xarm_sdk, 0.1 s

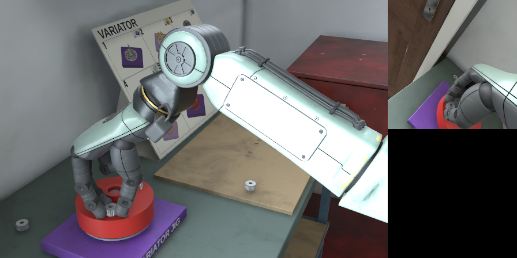R 610 27 891, 0 0 -100, 98 20 0, 9, tips 18 41 148, 31 69 150, 8 71 150, -13 51 68. Camera 238 451 1278, 44 -79 -43, -88 -48 0
arm.set_servo_cartesian([609.7, 26.6, 891.0, -179.8, -0.1, 101.4])
arm.set_gripper_position(70)
arm.move_thumb(18.4, 41.2, 148.3)
arm.move_index(30.8, 68.6, 149.8)
arm.move_middle(8.0, 71.0, 149.8)
arm.move_ring(-13.3, 51.2, 67.7)

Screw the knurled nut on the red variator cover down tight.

arm.set_servo_cartesian([609.2, 27.2, 891.0, -179.8, -0.1, 89.4])
arm.set_gripper_position(0)
arm.move_thumb(19.4, 46.2, 147.3)
arm.move_index(30.8, 66.6, 148.8)
arm.move_middle(8.0, 68.0, 148.8)
arm.move_ring(-13.3, 50.5, 68.0)
